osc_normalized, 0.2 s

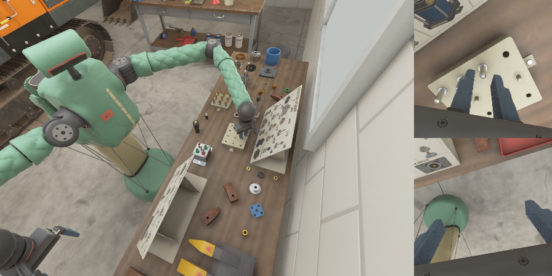R 507 -580 359, 0 0 -100, 0 -100 0, 110. L 834 227 81, 0 0 -100, -67 -75 0, 24. Base. Camera 968 -386 984, -30 48 -83, 90 42 -8

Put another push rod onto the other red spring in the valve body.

[0.002, 0.002, 0.000, 0.000, 0.000, 0.000, -1.00, -0.003, 0.000, -0.073, 0.000, 0.000, 0.000, 0.57, 0.000, 0.000, 0.000]
